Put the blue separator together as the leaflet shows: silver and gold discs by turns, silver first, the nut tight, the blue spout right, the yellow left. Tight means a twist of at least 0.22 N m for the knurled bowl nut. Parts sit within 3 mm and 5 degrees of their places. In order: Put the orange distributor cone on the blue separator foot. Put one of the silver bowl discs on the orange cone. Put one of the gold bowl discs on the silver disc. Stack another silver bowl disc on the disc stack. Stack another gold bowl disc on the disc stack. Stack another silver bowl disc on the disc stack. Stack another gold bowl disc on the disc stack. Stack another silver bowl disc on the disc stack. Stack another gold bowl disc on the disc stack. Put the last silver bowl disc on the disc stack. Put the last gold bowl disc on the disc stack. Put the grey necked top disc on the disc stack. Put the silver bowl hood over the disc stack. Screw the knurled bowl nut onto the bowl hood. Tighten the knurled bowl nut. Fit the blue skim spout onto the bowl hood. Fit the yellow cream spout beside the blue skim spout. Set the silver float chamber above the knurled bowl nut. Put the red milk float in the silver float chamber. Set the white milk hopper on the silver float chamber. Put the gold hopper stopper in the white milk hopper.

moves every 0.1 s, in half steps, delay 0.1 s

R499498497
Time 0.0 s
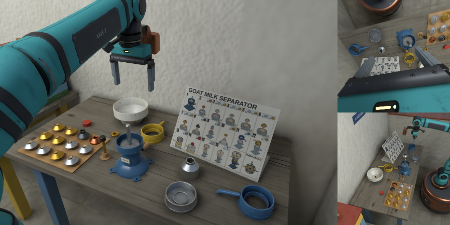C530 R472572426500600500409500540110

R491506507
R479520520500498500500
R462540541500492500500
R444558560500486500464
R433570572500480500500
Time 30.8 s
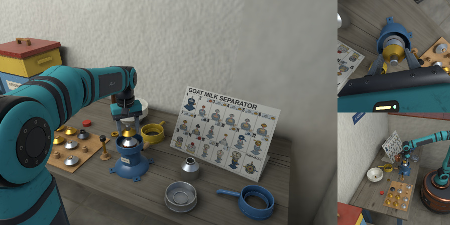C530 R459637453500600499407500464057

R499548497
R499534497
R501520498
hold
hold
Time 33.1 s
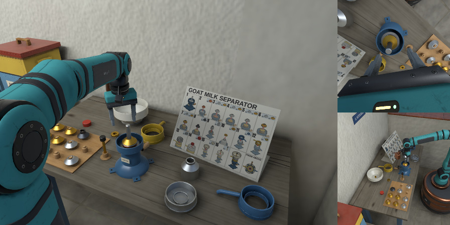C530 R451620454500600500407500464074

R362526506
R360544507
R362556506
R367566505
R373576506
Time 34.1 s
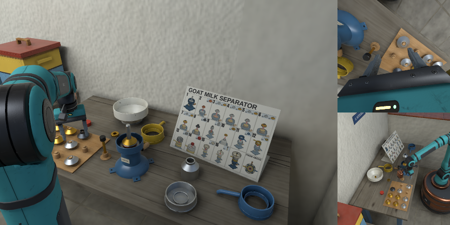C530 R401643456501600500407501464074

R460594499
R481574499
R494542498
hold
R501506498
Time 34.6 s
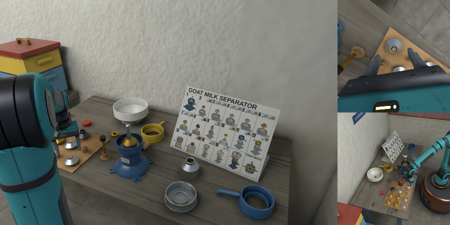C530 R392661456500600500407500464074

hold
hold
hold
R501512498
R501528498
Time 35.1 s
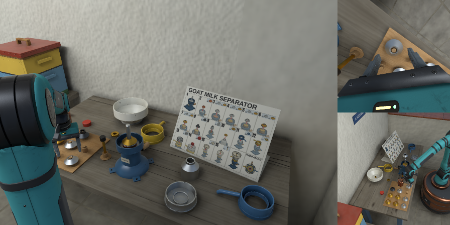C530 R392662456500600500407500464074

R501544498
R501548498
R501544496
R501536498
R501524498
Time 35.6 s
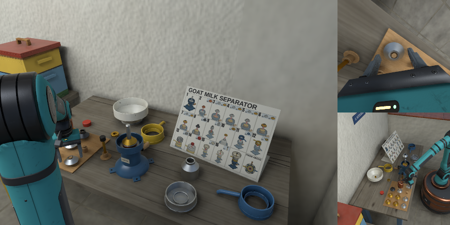C530 R393671456500600500407500464074

hold
hold
R501498496500500500460
R501496496500500500460
R501496498500500500460
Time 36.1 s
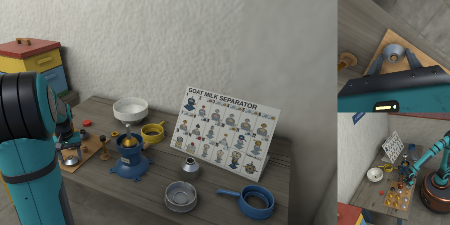C530 R393673456500600500407500464057

R501496498502500501490
R501498498502500501490
R501498498500500500490
R501498498500500500500
hold
hold
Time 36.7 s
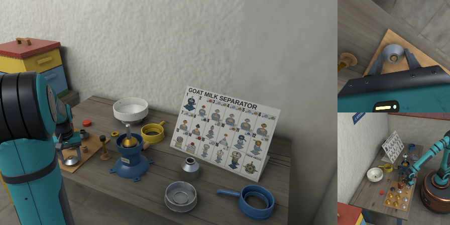C530 R393673456500600500407500464057

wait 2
R501474498
R501448498
R512416496
R527396496
R549386496
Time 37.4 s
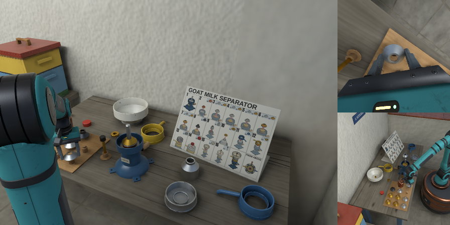C530 R394663456500600500407500464057

R569384495
R584388495
R595394493
R602400491
R609406491
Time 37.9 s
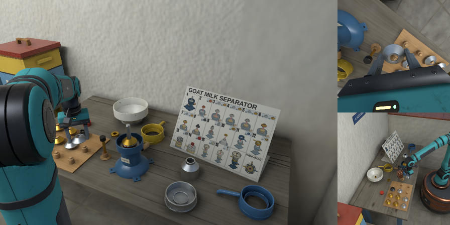C530 R408643456499600500407499464057

R613412493
R617418493
R620424491
R624428491
R628440491
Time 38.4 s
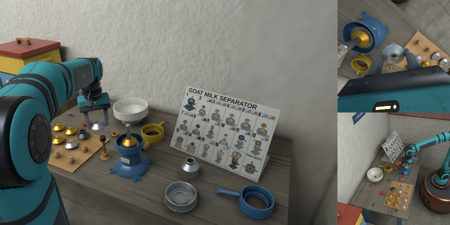C530 R434624455499600500407499464057

R628452491
R618476491
R602500493
R571522494
R545534496
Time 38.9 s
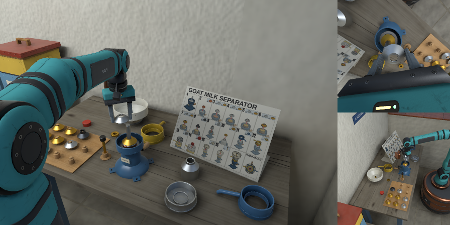C530 R456620453499600500407499464057

R520528497
hold
hold
hold
hold
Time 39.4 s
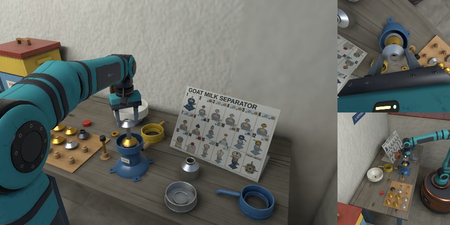C530 R459624453500600500407500464057

R499512497
R499522497
R499528497
R500528500
R501538498
R501550498
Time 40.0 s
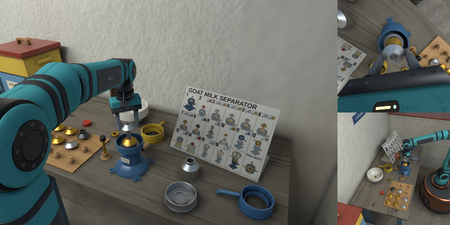C530 R458628453500600500407500464057

R501562498
R499566497
R499558497
R499544497
R501524498
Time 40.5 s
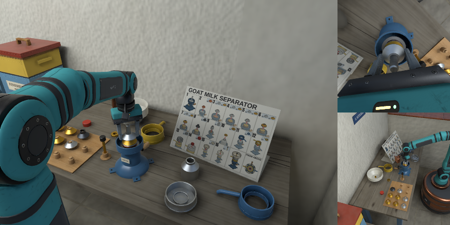C530 R459640453500600500407500464057

R501510498
hold
hold
hold
R500498500500500500513
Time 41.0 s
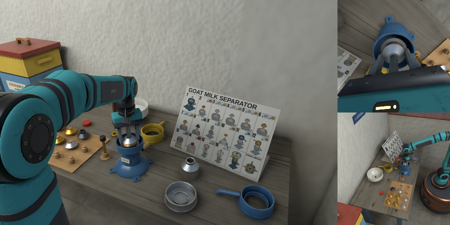C530 R459643453500600500407500464057

hold
hold
R499498497
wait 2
R501474498
R501450498
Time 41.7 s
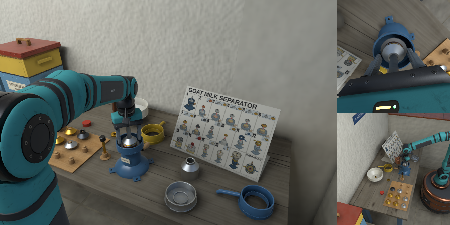C530 R458643453500600500407500464070

R501422498
R498410499
R494406500
R483412504
R457430517
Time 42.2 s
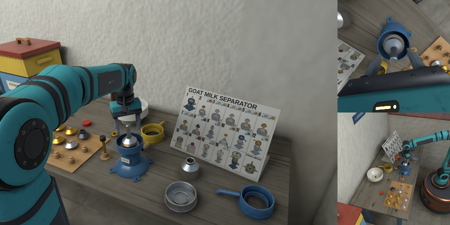C530 R458628453500600500407500464070

R425450531500500500504
R397476543
R379494549
R372512552
R371522554
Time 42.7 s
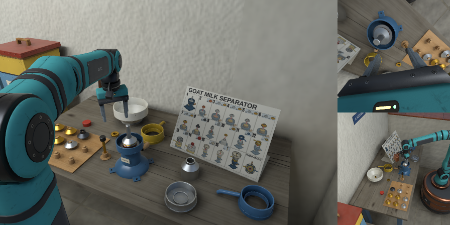C530 R444621460500600500407500464074

R371532554
R372536552
R372540552
R374544551
R374548551
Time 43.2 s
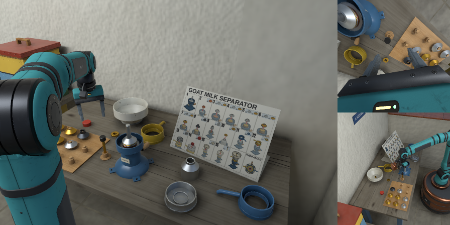C530 R415628472501600500407501464074

R376550552
R376552552
R379556551
R379558549
R382564548
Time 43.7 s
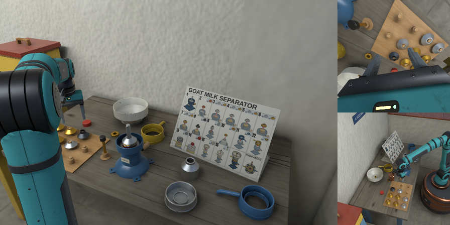C530 R389638482501600500407501464074

R384568549
R389572546
R405574540
R428572530
R456564519
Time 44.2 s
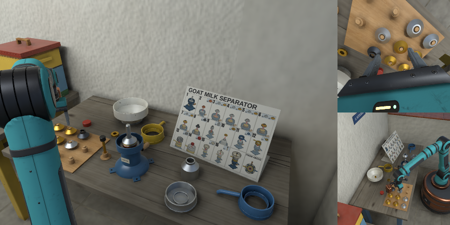C530 R367653492501600500407500464074

R479552509
R493534502
hold
hold
hold
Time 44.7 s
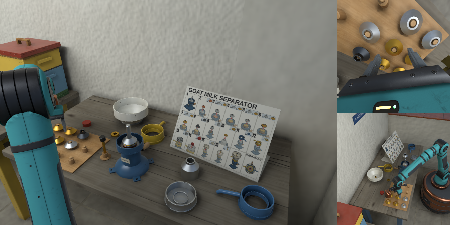C530 R363662494500600500407500464074

hold
R499512497
R499528497
R499542497
R501546498
R501542498
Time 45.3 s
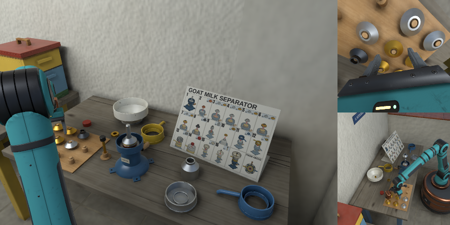C530 R363667494500600500407500464074

R501536498
R501524498
hold
hold
R501498498500500500460
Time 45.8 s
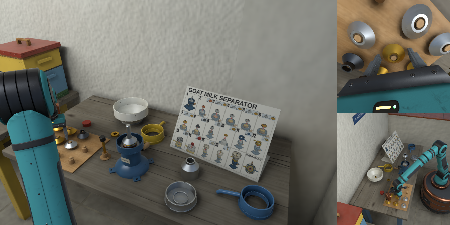C530 R363673494500600500407500464074

R501498498500500500460
R501498498500500500460
R501498498500500500490
R501498498500500500490
R501498498500500500490
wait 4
R501478498
R501458496
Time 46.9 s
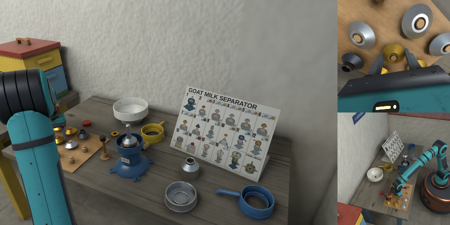C530 R363673494500600500407500464057

R509444495
R520444488
R544440481
R567432471
R589424460
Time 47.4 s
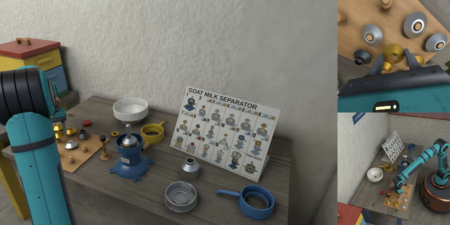C530 R367663492500600500407500464057

R602422454
R608424450
R612424450
R615426449
R615428449
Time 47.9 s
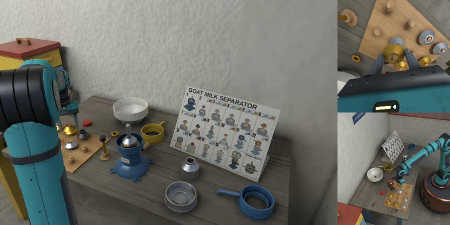C530 R390646482499600500407500464057

R615430449
R615432449
R618434448
R620436446
R620438446
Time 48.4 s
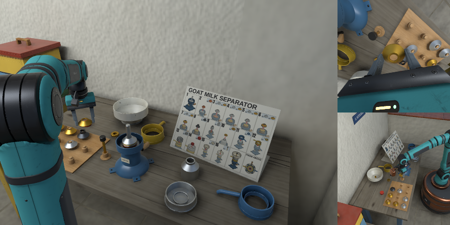C530 R413633472499600500407499464057

R620438446
R620442446
R623446445
R625454444
R625462444
